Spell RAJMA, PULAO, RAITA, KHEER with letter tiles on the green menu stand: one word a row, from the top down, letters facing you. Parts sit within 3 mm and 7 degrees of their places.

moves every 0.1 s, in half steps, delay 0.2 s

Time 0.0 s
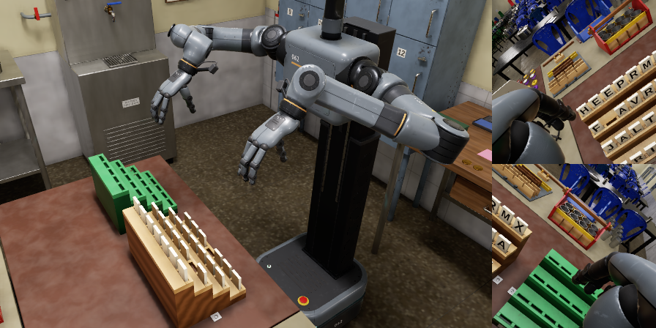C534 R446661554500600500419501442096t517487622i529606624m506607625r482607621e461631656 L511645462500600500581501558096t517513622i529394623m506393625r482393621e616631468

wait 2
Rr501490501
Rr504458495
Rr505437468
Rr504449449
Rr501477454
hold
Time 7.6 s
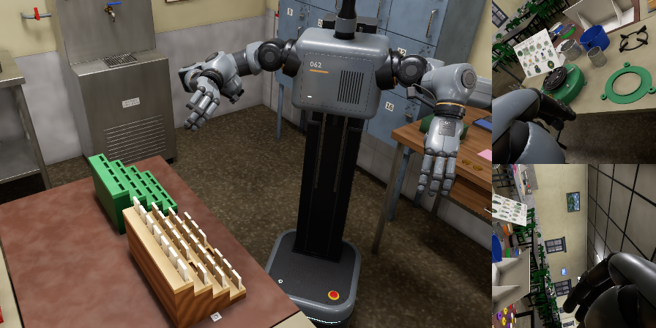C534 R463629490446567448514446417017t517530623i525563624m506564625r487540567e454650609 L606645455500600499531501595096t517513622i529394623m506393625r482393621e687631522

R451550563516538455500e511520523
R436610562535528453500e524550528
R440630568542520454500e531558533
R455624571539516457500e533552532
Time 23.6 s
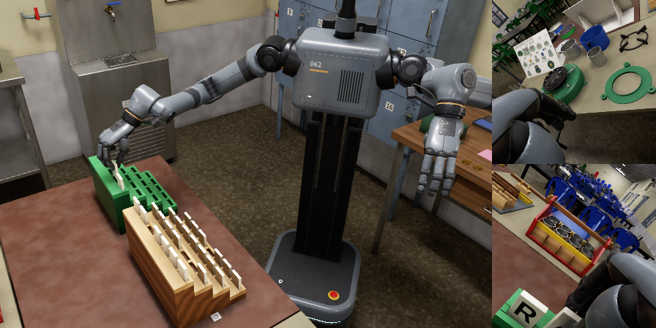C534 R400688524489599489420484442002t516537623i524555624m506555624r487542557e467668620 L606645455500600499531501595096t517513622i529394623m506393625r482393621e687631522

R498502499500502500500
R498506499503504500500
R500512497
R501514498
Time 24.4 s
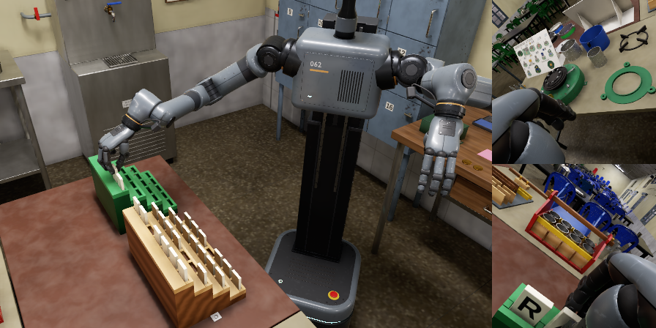C534 R400693524489599490419485443002t517536623i524555624m506555624r486543557e467670619 L606645455500600499531501595096t517513622i529394623m506393625r482393621e687631522

Rt500499500i500501500r500499500
Rt500499500i500502500m500502500
Rt500499500i500502500m500502500
Rt500495500i501507500m500507500r500500502
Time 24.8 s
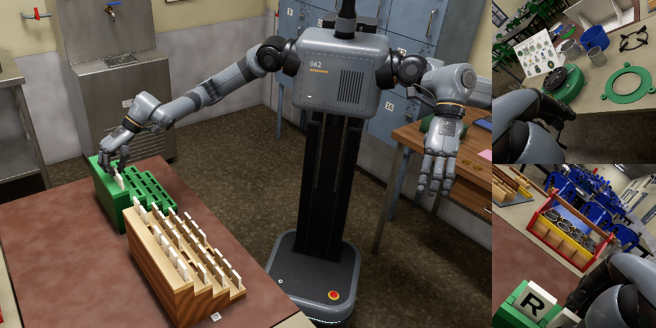C534 R400693523489599490419485443007t516534623i524557625m506557625r487542557e467670619 L606645455500600499531501595096t517513622i529394623m506393625r482393621e687631522

Rr500499505
Rt500497500i500504500r500498506
Rr500499506
Rr500500505
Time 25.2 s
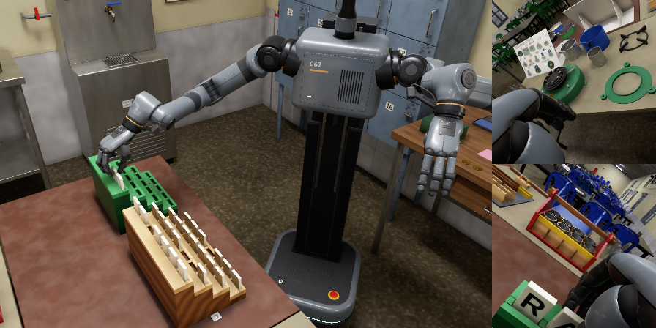C534 R400693523489599490419485443017t516530623i525563625m506563625r487541561e467670619 L606645455500600499531501595096t517513622i529394623m506393625r482393621e687631522

R500498500
R500494500
R500480500
R502466501
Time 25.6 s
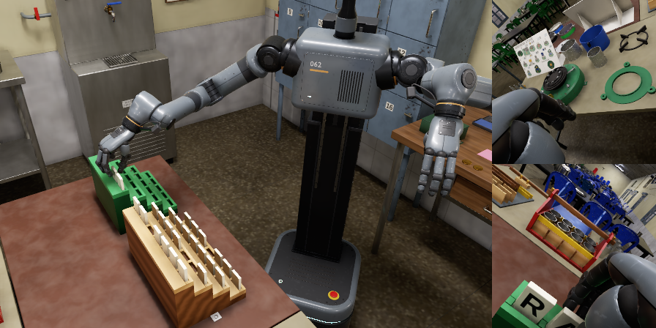C534 R400692523489599490419485443018t516529623i525563625m506563625r487540566e467670619 L606645455500600499531501595096t517513622i529394623m506393625r482393621e687631522

R509462494
R518468483
R536486465499500502500
R555502446
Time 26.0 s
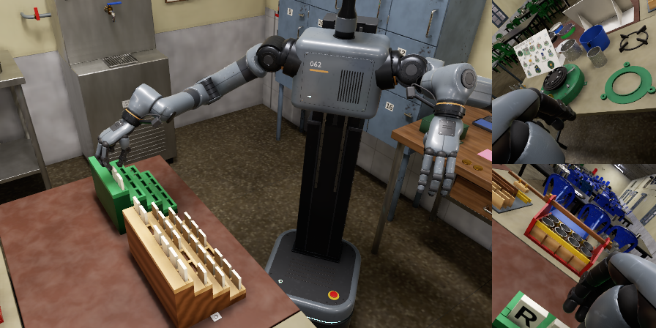C534 R402686522488599490419485443018t516529623i525563625m506563625r487541566e466668618 L606645455500600499531501595096t517513622i529394623m506393625r482393621e687631522

R569510434499500502500
R576510427e501514456
R580510422500500503500e501512448
R580512422499500504500e506516442
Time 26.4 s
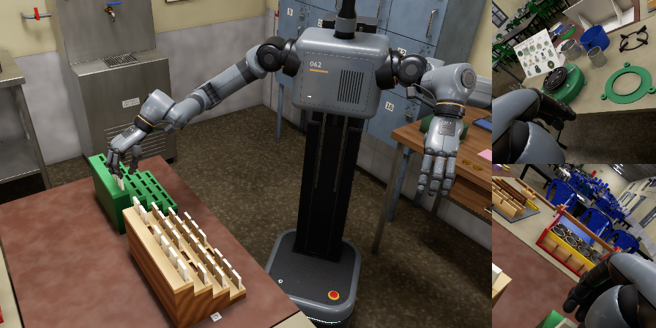C534 R418687506487599489419483444018t516529623i525563625m506563625r487541566e466671610 L606645455500600499531501595096t517513622i529394623m506393625r482393621e687631522

R579512424e511516438
R582512424499502502500e514516434
R580510425
R580512425499500502500
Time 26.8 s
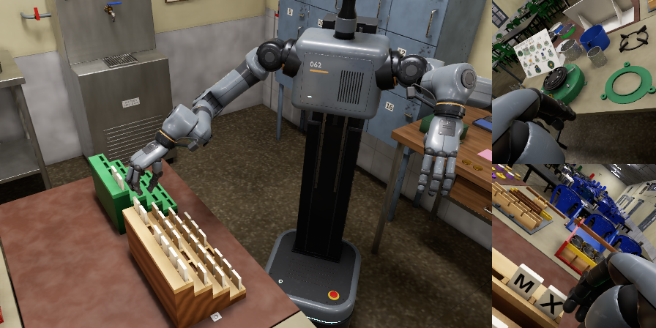C534 R433689491484598489419481445018t516529623i525563625m506563625r487541566e468674596 L606645455500600499531501595096t517513622i529394623m506393625r482393621e687631522

R580510422498500503500
R580510422
R582510424499500502500
R580512425498500503500
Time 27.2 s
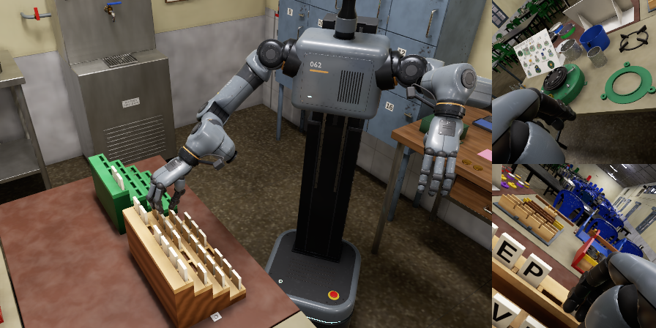C534 R451692474482598488419479445018t516529623i525563625m506563625r487541566e474677579 L606645455500600499531501595096t517513622i529394623m506393625r482393621e687631522

R578512426e537492430
R579512424499500502500e540486430
R578512426499500502500e548486429
R578516428498500503500e552486434
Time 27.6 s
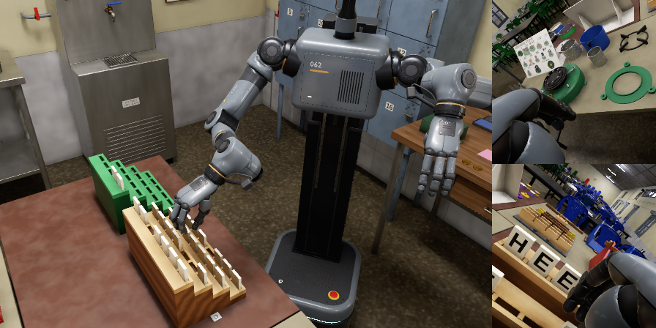C534 R470695455480597488419476446018t516529623i525563625m506563625r487541566e483675563 L606645455500600499531501595096t517513622i529394623m506393625r482393621e687631522

R569528437
R553540449
R534546468
R515546486
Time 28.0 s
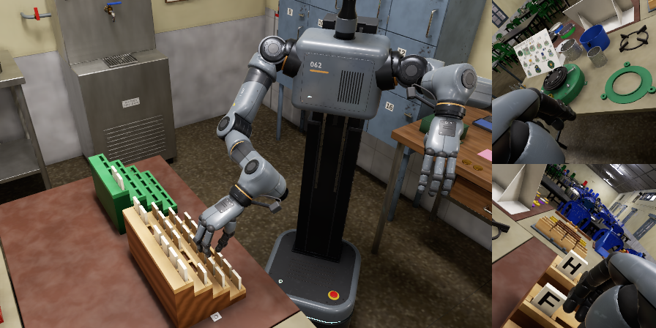C534 R484702442478597487420475446018t516529623i525563625m506563625r487541566e494672550 L606645455500600499531501595096t517513622i529394623m506393625r482393621e687631522

R504534498
R499518502
R499506502
R500502500
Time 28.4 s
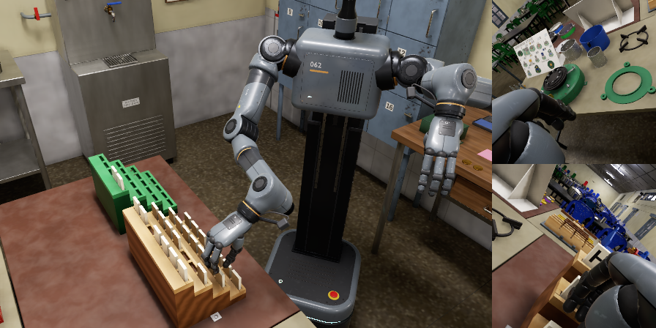C534 R485708441479597487420475446018t516529623i525563625m506563625r487541566e497673549 L606645455500600499531501595096t517513622i529394623m506393625r482393621e687631522

hold
hold
R497512500500500503500
R497524500t501502500i500497500m500497500
R500530500t501505500i500495500m500495500
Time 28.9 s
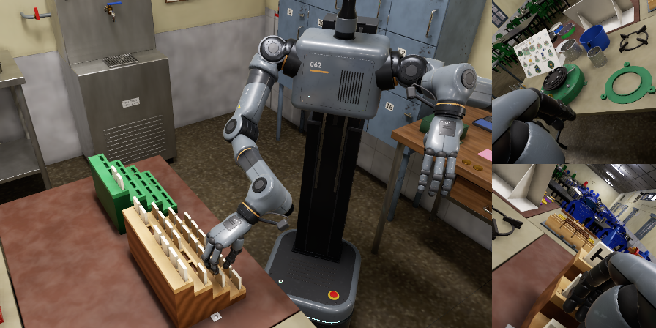C534 R485708441478597486420475446018t516529623i525563625m506563625r487541566e497673549 L606645455500600499531501595096t517513622i529394623m506393625r482393621e687631522

R500526500i499495500m500495500
R500516500t500504500i499494500m500495500
Rt500504500i499494500m500495500
Rt500499500i499494500m500495500
